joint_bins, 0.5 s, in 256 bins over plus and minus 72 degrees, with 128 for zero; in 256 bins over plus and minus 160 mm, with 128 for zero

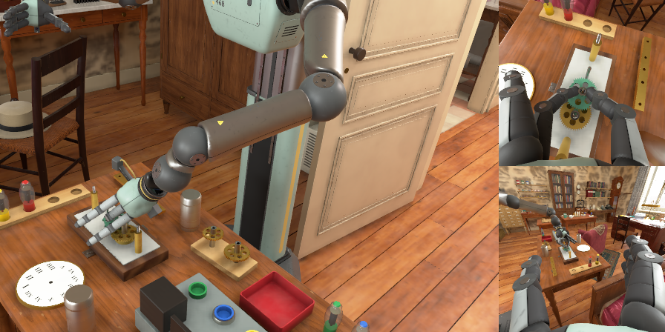R joints 5 59 12 91 -65 47 121, 536 -347 358, 41 91 -7, 91 -40 8, 126, tips 0 -75 145, 23 74 147, 0 74 147, -23 74 147. L joints 61 44 -76 71 -52 18 126, 629 181 89, 16 -65 -74, -97 -24 0, 7, tips 0 14 144, 23 -92 138, 0 -11 146, -23 -95 135. Torso joints 817. Base. Camera 1090 978 791, -64 -57 -52, -71 70 10

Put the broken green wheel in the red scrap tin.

128 128 128 128 128 128 128 255 128 128 128 128 128 128 128 128 128 128 128 128 135 133 128 138 123 128 136 0 128 128 128 128 129 129 128 128 128 128 136 133 128 128 128 128
